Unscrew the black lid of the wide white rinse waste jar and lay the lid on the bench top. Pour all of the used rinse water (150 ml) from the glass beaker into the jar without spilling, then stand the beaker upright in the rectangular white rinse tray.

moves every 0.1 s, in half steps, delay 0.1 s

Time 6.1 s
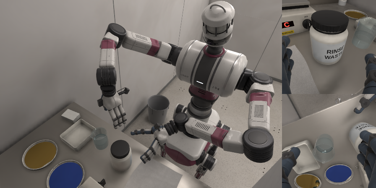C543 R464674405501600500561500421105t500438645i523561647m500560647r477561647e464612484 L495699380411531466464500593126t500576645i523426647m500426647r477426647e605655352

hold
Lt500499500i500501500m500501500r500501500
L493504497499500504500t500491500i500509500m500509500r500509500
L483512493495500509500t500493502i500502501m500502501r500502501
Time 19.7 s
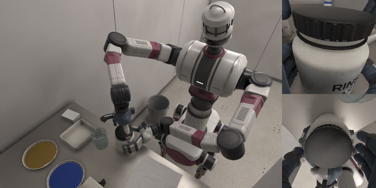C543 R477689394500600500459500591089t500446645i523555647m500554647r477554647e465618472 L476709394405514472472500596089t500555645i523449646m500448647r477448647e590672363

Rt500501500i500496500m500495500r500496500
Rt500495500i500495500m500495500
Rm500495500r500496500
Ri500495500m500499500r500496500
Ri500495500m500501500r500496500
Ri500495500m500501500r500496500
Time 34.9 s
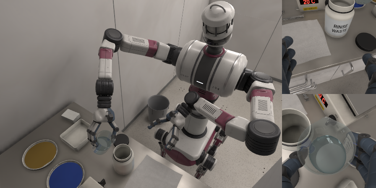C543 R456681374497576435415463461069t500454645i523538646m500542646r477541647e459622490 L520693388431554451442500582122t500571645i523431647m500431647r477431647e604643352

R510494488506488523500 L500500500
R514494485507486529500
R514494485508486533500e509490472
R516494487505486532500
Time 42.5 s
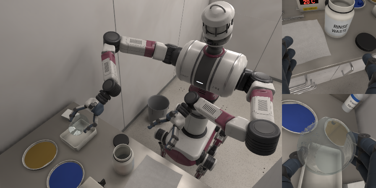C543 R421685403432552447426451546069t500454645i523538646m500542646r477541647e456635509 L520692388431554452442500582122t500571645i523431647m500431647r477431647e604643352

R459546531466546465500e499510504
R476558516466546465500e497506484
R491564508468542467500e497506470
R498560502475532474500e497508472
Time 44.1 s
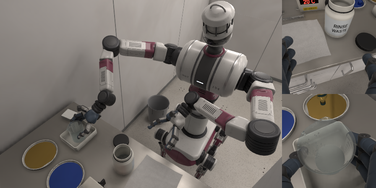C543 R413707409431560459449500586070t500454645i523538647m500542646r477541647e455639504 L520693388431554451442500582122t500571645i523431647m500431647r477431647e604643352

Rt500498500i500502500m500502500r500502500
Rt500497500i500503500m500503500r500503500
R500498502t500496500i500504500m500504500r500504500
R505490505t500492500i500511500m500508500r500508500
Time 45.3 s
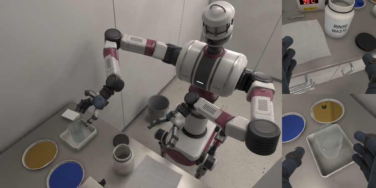C543 R426686416431560459449500586087t500446645i523551647m500551646r477551647e457634516 L520693388431554452442500582122t500571645i523431647m500431647r477431647e604643352

R523460514
R511480506
hold
hold
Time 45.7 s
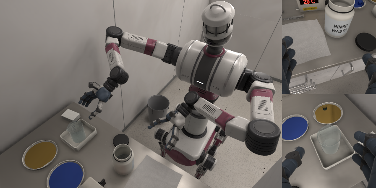C543 R431679419431560459449500586087t500446645i523551647m500551646r477551647e458632520 L520693388431554451442500582122t500571645i523431647m500431647r477431647e604643352

hold
hold
hold
hold
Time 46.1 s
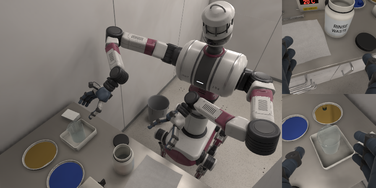C543 R431679419431560459449500586087t500446645i523551647m500551646r477551647e458632520 L520693388431554451442500582122t500571645i523431647m500431647r477431647e604643352

hold
hold
hold
hold
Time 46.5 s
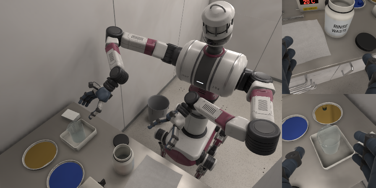C543 R431679419431560459449500586087t500446645i523551647m500551646r477551647e458632520 L520692388431554451442500582122t500571645i523431647m500431647r477431647e604643352

hold
hold
hold
hold
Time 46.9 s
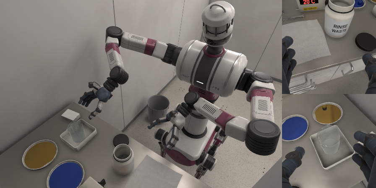C543 R431679419431560459449500586087t500446645i523551647m500551646r477551647e458632520 L520693388431554451442500582122t500571645i523431647m500431647r477431647e604643352

hold
hold
hold
hold
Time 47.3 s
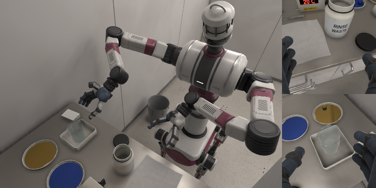C543 R431679419431560459449500586087t500446645i523551647m500551646r477551647e458632520 L520693388431554451442500582122t500571645i523431647m500431647r477431647e604643352

hold
hold
hold
hold
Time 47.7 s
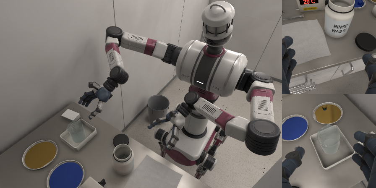C543 R431679419431560459449500586087t500446645i523551647m500551646r477551647e458632520 L520693388431554451442500582122t500571645i523431647m500431647r477431647e604643352

hold
hold
hold
hold
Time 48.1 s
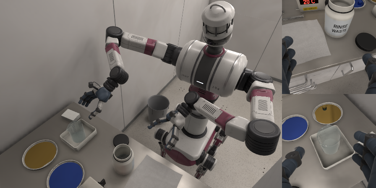C543 R431679419431560459449500586087t500446645i523551647m500551646r477551647e458632520 L520693388431554451442500582122t500571645i523431647m500431647r477431647e604643352

hold
hold
hold
hold
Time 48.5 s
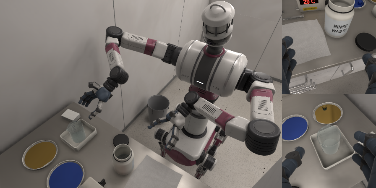C543 R431679419431560459449500586087t500446645i523551647m500551646r477551647e458632520 L520693388431554451442500582122t500571645i523431647m500431647r477431647e604643352

hold
hold
hold
hold
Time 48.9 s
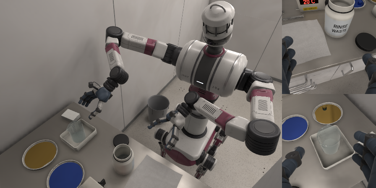C543 R431679419431560459449500586087t500446645i523551647m500551646r477551647e458632520 L520693388431554451442500582122t500571645i523431647m500431647r477431647e604643352

hold
hold
hold
hold
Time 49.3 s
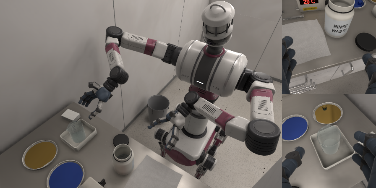C543 R431679419431560459449500586087t500446645i523551647m500551646r477551647e458632520 L520693388431554451442500582122t500571645i523431647m500431647r477431647e604643352

hold
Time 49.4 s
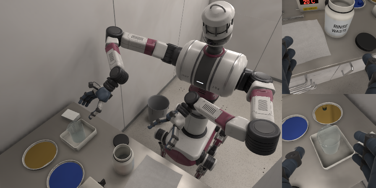C543 R431679419431560459449500586087t500446645i523551647m500551646r477551647e458632520 L520693388431554451442500582122t500571645i523431647m500431647r477431647e604643352

hold
hold
hold
hold
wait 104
done
